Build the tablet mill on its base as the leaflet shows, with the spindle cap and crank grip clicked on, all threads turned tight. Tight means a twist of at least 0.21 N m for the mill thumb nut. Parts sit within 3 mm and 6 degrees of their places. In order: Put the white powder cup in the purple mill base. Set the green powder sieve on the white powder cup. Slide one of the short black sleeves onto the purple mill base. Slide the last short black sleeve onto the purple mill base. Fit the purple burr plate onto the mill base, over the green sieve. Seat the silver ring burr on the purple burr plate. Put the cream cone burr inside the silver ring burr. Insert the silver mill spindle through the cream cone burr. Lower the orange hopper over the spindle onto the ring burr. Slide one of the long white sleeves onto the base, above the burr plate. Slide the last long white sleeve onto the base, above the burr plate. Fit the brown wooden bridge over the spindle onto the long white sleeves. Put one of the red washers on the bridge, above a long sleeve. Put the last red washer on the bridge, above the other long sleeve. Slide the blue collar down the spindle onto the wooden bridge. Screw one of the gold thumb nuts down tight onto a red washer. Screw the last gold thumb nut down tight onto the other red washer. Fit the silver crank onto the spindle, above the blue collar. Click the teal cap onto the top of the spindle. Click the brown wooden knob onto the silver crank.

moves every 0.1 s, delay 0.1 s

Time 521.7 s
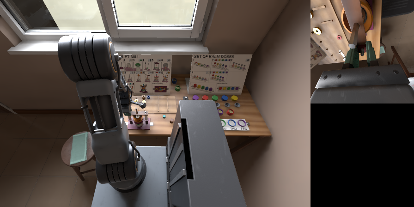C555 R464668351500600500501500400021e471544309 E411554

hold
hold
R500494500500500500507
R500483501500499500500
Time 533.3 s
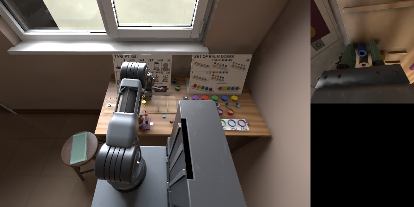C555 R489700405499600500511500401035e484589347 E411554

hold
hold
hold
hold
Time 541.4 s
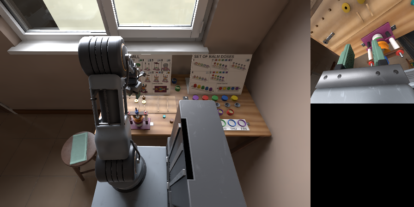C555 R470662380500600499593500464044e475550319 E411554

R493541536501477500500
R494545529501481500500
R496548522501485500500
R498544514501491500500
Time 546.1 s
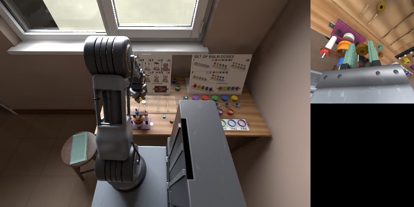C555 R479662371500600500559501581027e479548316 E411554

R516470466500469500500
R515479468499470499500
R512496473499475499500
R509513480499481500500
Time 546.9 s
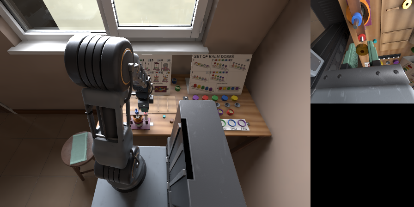C555 R489657351500600500499500600027e482540300 E411554

R500500500
hold
hold
R500502500
R500504500
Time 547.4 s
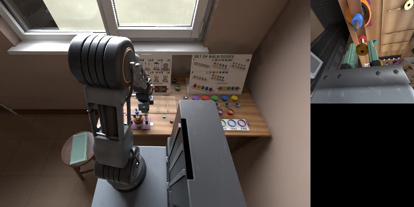C555 R489658351500600500499500600027e482540301 E411554

R500505500
R500505500
R500505500
R500505500
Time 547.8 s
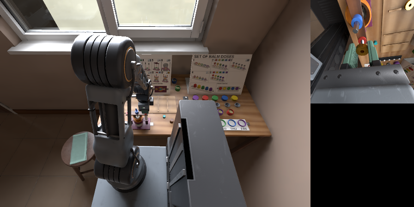C555 R489660351500600500499500600027e482541303 E411554

R500505500
R500505500
R500505500
R500505500
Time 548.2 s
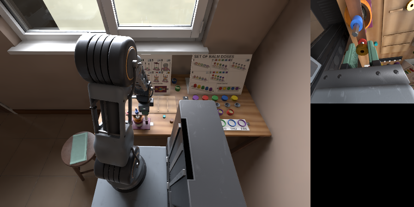C555 R489663351500600500499500600027e483542305 E411554

R500506500
R500506500
R500505500
R500500500
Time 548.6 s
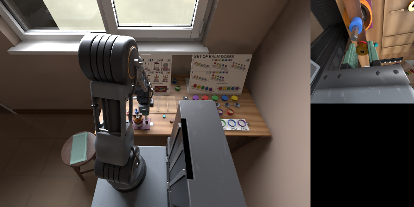C555 R489665351500600499499501600027e483543307 E411554

hold
hold
hold
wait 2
R500500500500523500500
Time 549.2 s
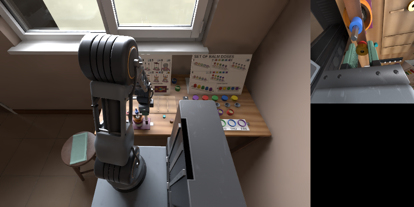C555 R489665351500600500499500600026e483543307 E411554

R500500500500546500500
R499500500500556500500
R499500500500556500500
R499500500500556500500
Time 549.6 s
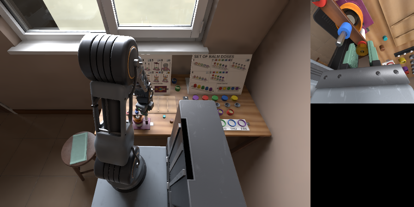C555 R489665351500600500541500591026e483543307 E411554

R500500500500557500500
R500500500500557500500
R500500500501557500500
R500500500501556500500
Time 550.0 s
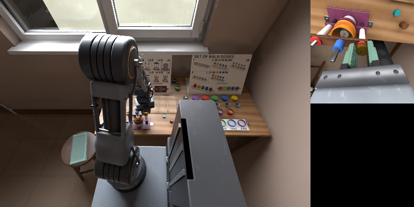C555 R489665351500600499595500531026e483543307 E411554

R500500500500556500500
R500500500500557500500
R500500500500557500500
R500500500500556500500
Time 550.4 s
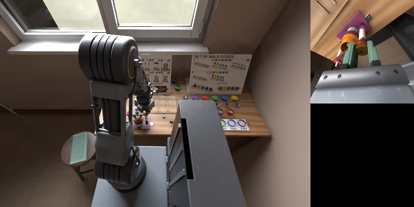C555 R489665351500600500581500442026e483543307 E411554

R500500500501556500500
R500500500501557500500
R500500500500557500500
R500500500501557500500
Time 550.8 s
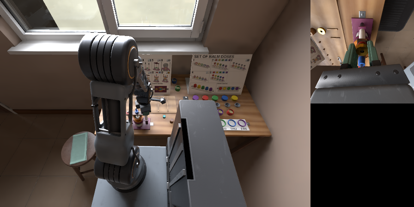C555 R489665351500600499512499401026e483543307 E411554

R500500500501557500500
R500500500501557500500
R500500500501556500500
R500500500500556500500
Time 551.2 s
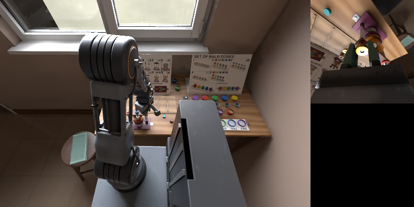C555 R489665351500600500434499425026e483543307 E411554

R500500500500554500510
R500500500500535500506
R500500500500515500500
hold
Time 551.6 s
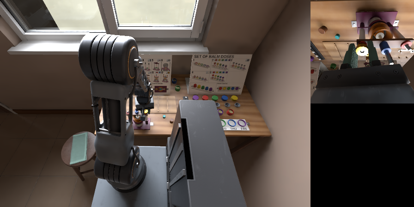C555 R489665351500600500401500485029e483543307 E411554

hold
hold
hold
hold
R500500500500477500500
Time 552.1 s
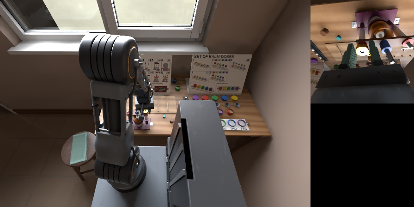C555 R489665351500600499401500488032e483543307 E411554

R500500500500454500500
R500500500500445500500
R500500500500445500500
R500500500500445500500
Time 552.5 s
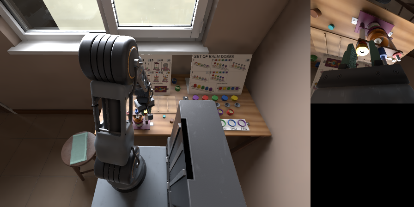C555 R489665351500600500420499440032e483543307 E411554

R500500500500444500500
R500500500500444500500
R500500500500445500500
R500500500500445500500
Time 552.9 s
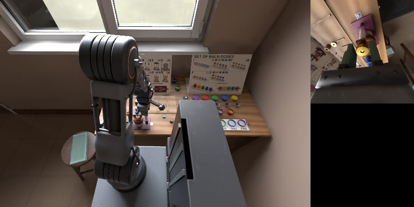C555 R489665351500600500489500401032e483543307 E411554

R500500500500444500500
R500500500500444500500
R500500500500445499500
R500500500500445499500
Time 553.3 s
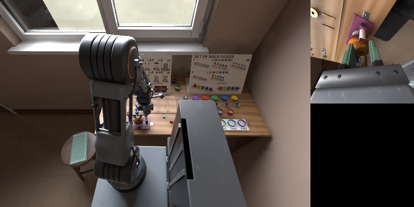C555 R489665351499600500557500418032e483543307 E411554

R499499500499444500500
R500499500499444500500
R500500500500445500500
R500500499500445500500
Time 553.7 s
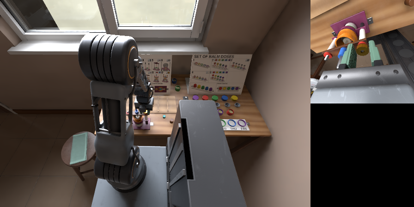C555 R489665352500600499600500496032e483543307 E411554

R500500500500445500500
R500500500500444500500
R500500500500444500500
R500500500500445500500
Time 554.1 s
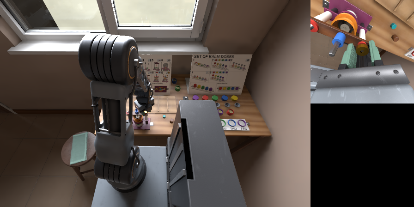C555 R489665351500600500571501570032e483543307 E411554

R500500500500445500500
R500500500500444499500
R500500500500444499500
R500500500500445500500
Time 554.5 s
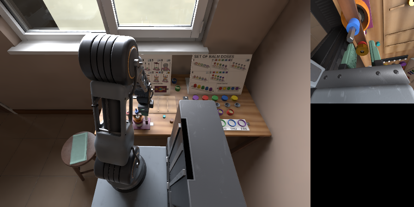C555 R489665351500600500498500600032e483543307 E411554

R500500500500445500486
R500500500500445500500
R500500500500448500500
R500500500500467500500
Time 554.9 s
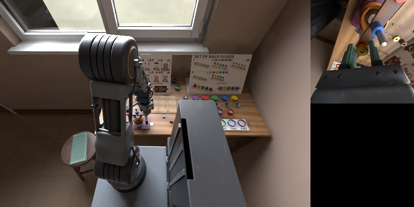C555 R489665351500600500426500567028e483543307 E411554

R500500500500488500500
R500500500500498500500
hold
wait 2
R500500500500523500500
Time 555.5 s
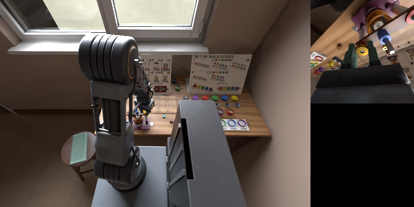C555 R489665351500600500409500542027e483543307 E411554

R500500500500545500500
R500500500500554500500
R500500500500555500500
R500500500500556500500
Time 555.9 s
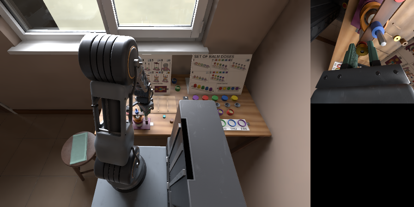C555 R489665351500600500443500582027e483543307 E411554

R500500500500556500500
R500500500500555500500
R500500500500555500500
R500500500500555500500
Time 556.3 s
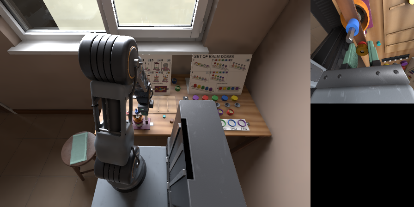C555 R489665351500600499520501598027e483543307 E411554

R500500500501556500500
R500500500501556500500
R500500500500555500500
R500500500500555500500
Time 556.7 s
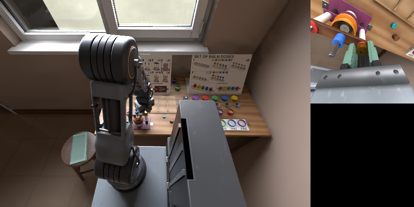C555 R489665351500600500585500552027e483543307 E411554

R500500500500555500500
R500500500500555500500
R500500500501556500500
R500500500501556500500
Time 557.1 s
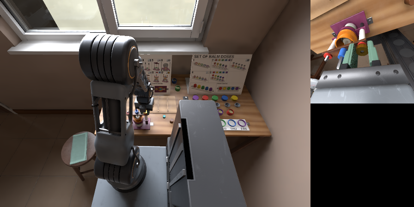C555 R489665351500600499597500474027e483543307 E411554

R499500500500555500500
R499500500500555500500
R499500500500555500500
R499500500501555500500
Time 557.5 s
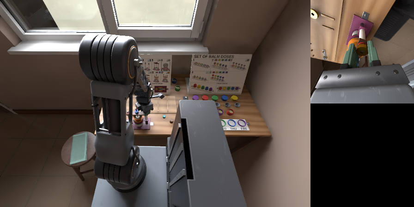C555 R489665351500600499547499412027e483543307 E411554

R499500500501556500500
R499500500500556501500
R500500500500555501500
R500500500501555500500
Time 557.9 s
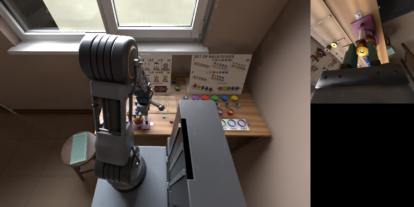C555 R489665351500600499468499405027e483543307 E411554

R500500500500556500500
R500500500500556500500
R500500500500552500510
R500500500500534500506
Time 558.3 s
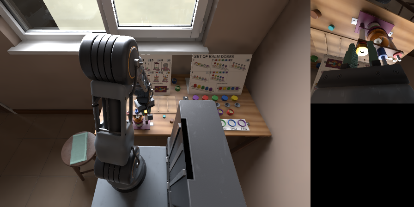C555 R489665351500600499409499459026e483543307 E411554

R500500500500514500500
hold
hold
hold
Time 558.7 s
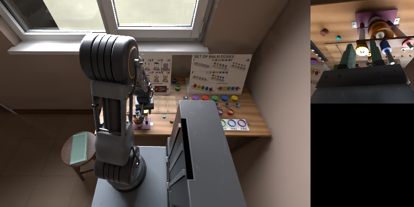C555 R489665351500600499401499488036e483543307 E411554

hold
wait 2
R499500500500478500500
R499500500500455500500
R500500500500445500500
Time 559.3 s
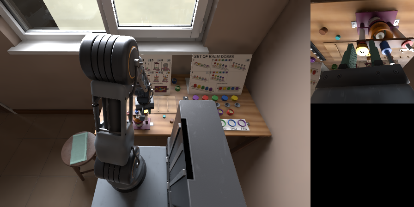C555 R489665351499600499403499476032e483543308 E411554

R500500500500445500500
R500500500500445500500
R500500500500444500500
R500500500500444500500
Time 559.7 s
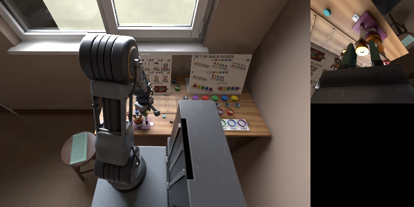C555 R489665351500600499441499419032e483543308 E411554

R500500500500445500500
R500500500500445500500
R500500500500444500500
R500500500500444500500
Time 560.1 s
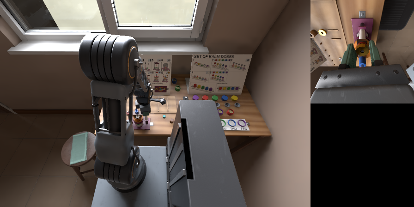C555 R489665351500600500529500404032e483543307 E411554

R500500500500445500500
R500500500500445500500
R500500500500445500500
R500500500500445499500
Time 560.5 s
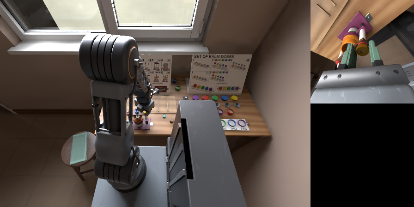C555 R489665351499600500590500456032e483543307 E411554

R500500500500444499500
R500499500499444500500
R500499500499445500500
R500500500500445500500
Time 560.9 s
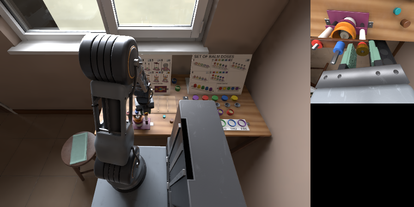C555 R489665351500600500594500535032e483543307 E411554

R500501500500444500500
R500500500500444500500
R500500500500445500500
R500500499500445500500
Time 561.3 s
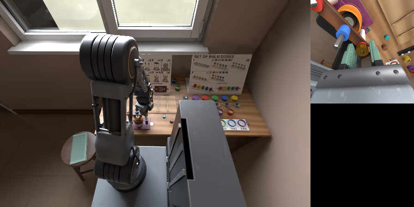C555 R489665351500600499538501592032e483543308 E411554

R500500500500445500500
R500500500500445500500
R500500500500444500486
R500500500500444500500
